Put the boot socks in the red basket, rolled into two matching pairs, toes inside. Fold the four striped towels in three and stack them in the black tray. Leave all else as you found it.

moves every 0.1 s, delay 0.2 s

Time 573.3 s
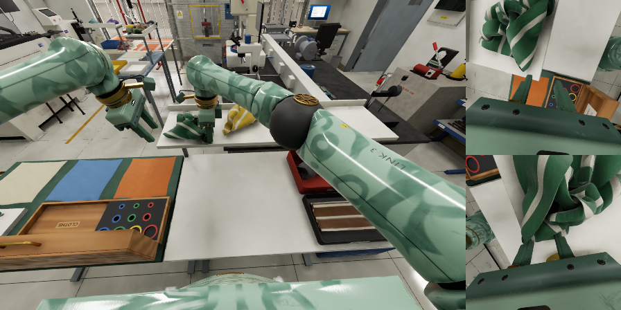C547 R481598357499600500495500600035e529543302 L439581341520596518507517402044e381540276 E497548

hold
R501502499499500500493
hold
hold
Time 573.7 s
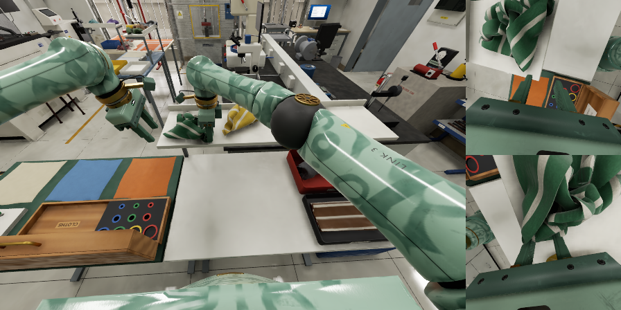C547 R481598357499600500495499600028e529543302 L439581341520596518507517402044e381540276 E497548

R501502499500500499492
hold
hold
R500502499499500500492
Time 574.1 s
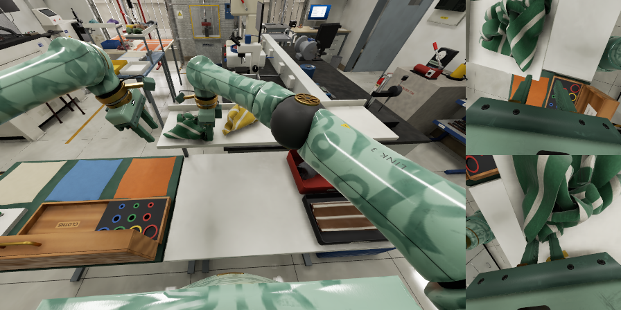C547 R482598357499600501495499600020e529543302 L439581341520596518507517402044e381540277 E497548

hold
hold
hold
hold
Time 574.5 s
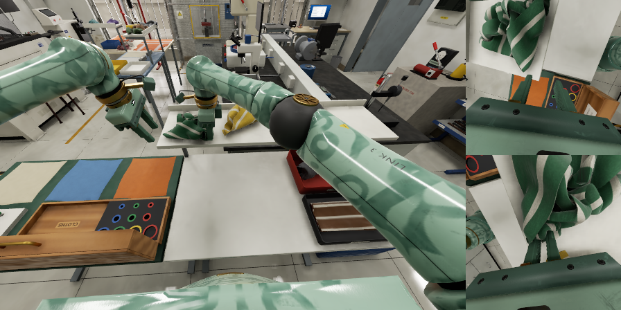C547 R481598357499600500495500600012e528543302 L439581341520596518507517402044e381540277 E497548

R501501499500500500494
R501501499500500500494
R501501499499500500495
hold
R500501499
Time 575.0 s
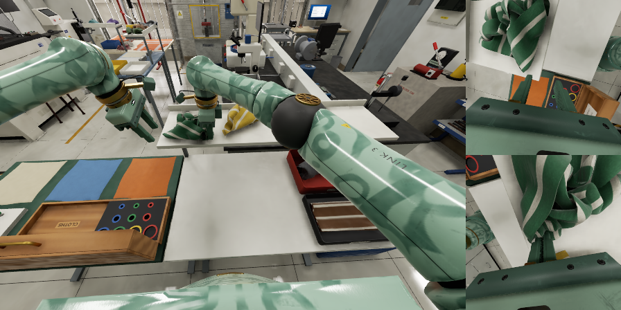C547 R482598357499600500495500600003e529543302 L439581340520596518507517402044e381540276 E497548

hold
R500500499
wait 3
R500497499501500500500 L500499497
R500493498502500500500 L499498495500500499500
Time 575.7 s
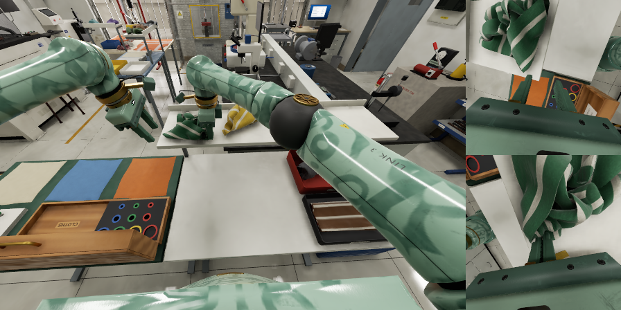C547 R482598357499600500495500600002e528543302 L439581340520596518507517402044e381540276 E497548

R500486498502500501500 L497497491500501497500
R500481497503500501500 L496496487500501496500
R499478496504500501500 L496495485500500495500
R499478496504500501500 L496494484500500495500
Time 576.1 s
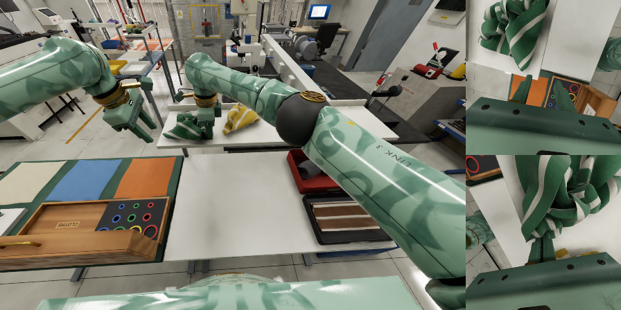C547 R481596357499600502495498600002e532542303 L438580339522596518507517402044e380541274 E497548

R499477496504500501500e510484504 L496494484500501494500
R499477496504500501500 L496495484500501494500
R498477495504500501500 L496496485500500495500
R499477495504500501500 L497496485500500495500
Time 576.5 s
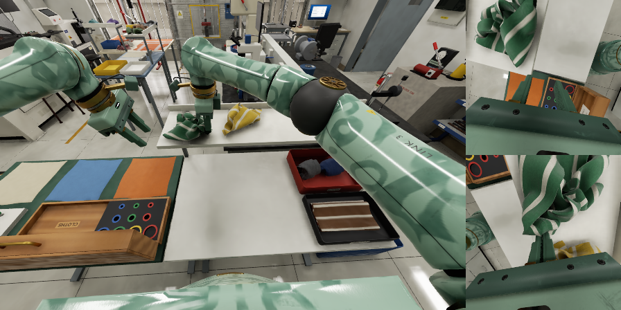C547 R481586355497600508495492600002e538537305 L437578332529594518507517402044e375541268 E497548

R500476494505500501500 L499497486500500493500
R501475492505500501500 L501497486500500490500
R502475490505500501500 L503499487500500490500
R502475489505500501500 L504499488500500490500
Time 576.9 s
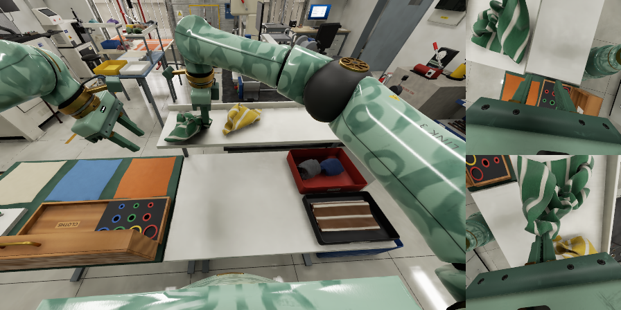C547 R480576353496599515496485599002e542531306 L435577326537591518509516402044e371542261 E497548

R502475490505500501500 L505500488501500489500
R502475490505500501500 L505500488501499489500
R501475489505500501500 L504499487500499489500
R502474489505500501500 L504499488500499489500
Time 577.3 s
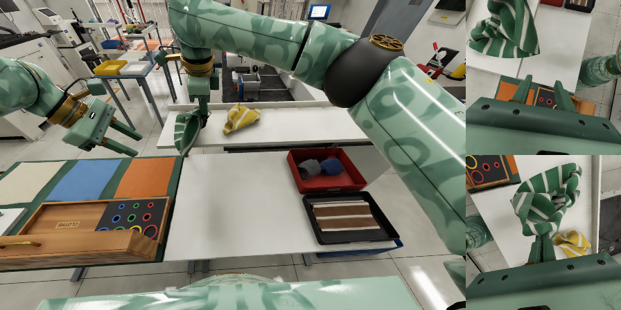C547 R481566349494597523496477597002e548524306 L437576321551584519511515402044e367544253 E497548

R504476489505500501500 L505500488500500490500
R506478488505500501500 L506500489500500489500
R509481486504500501500 L507501490500500488500
R512483484503500501500 L508502491501499487500
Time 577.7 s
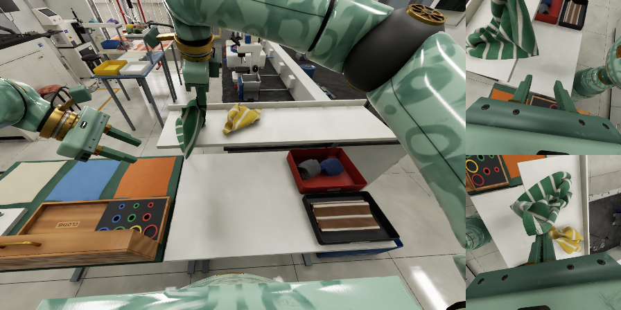C547 R482555345493595530497470595002e552517305 L439576316563575520515514402044e365544245 E497548

R515486483503500500500 L509502492501499487500
R517487483503500500500 L510502493500499487500
R517488483502500500500 L511502494500500487500
R517489483502500501500 L510502494500500487500
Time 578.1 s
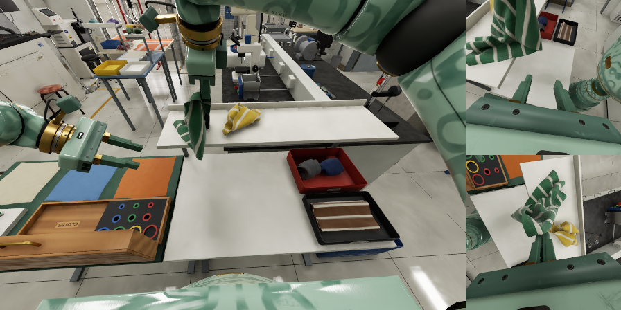C547 R486548339491593536497464593002e560511303 L442577312575562521518511402044e363545239 E497548

R517488483503500501500 L510502493501499486500
R518489482503500500500 L510502493501499487500
R519490484502500500500 L512503495500499488500
R521493488501500500500 L515503497500500490500
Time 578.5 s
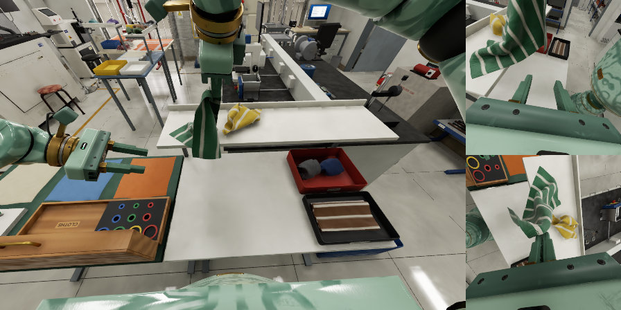C547 R493543331490591539497460592002e569507300 L446578310586546522520508402044e363546235 E497548

R523496493 L519503499500500491500
R524498495 L522503500500500493500
R525499496 L523504500500499493500
R525499495 L523504500501499494500
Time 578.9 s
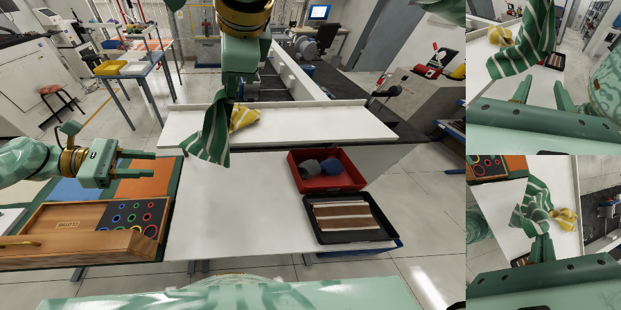C547 R502540326490590542498458591002e578504297 L452579309592532523522505403044e363548236 E497548

R525499495 L522504500501500494500
R525500496 L523503500500500494500
R525500497 L523504501500499493500e507522510
R525500496 L523503501500499493500e509526508
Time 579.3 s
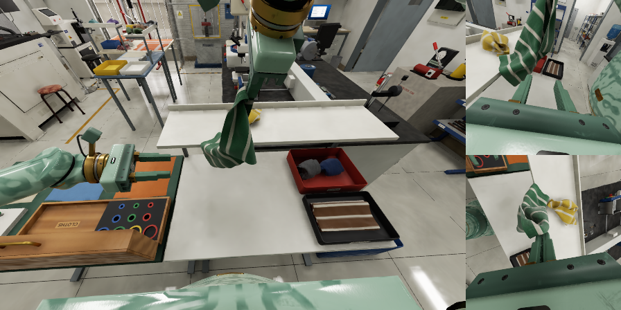C547 R513540324490590541498458591002e591505294 L463582309595522523523503403044e365556243 E497548

R524499496 L521504501500500494500e510527507
R522499496 L519503500501500495500e510524506
R516500497 L515503500501499496500e508519504
R510500498 L510501500500499497500e505513502
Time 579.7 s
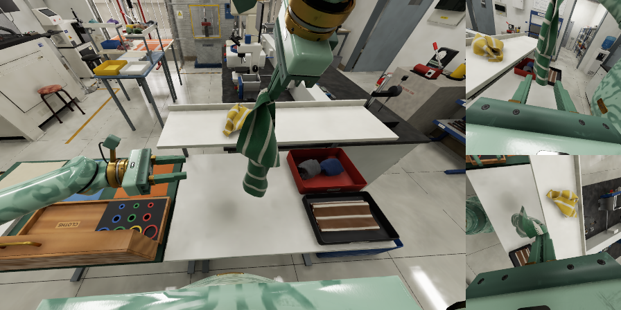C547 R523540323490590541498458591002e598507291 L471583310596514524524501403044e368564245 E497548

R505500499
hold
R500499500501500500500
hold
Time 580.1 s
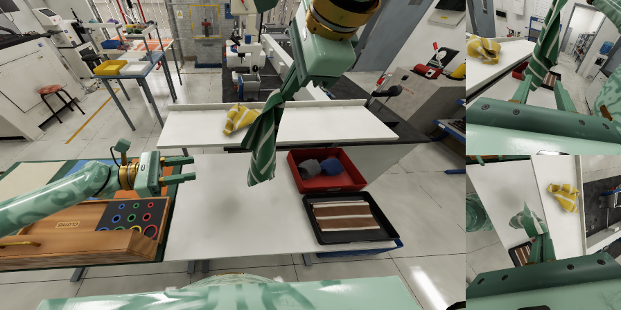C547 R528540322490591541497458591002e602508288 L476584310596510524525500403044e371570246 E497548

hold
hold
hold
hold
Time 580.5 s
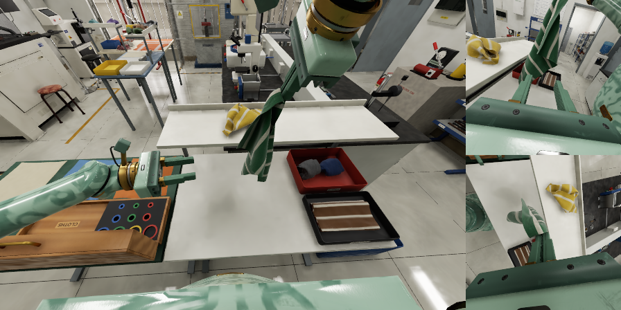C547 R528540322490590542497458591002e602508288 L476584310596510524525500403044e371570246 E497548

hold
hold
hold
hold
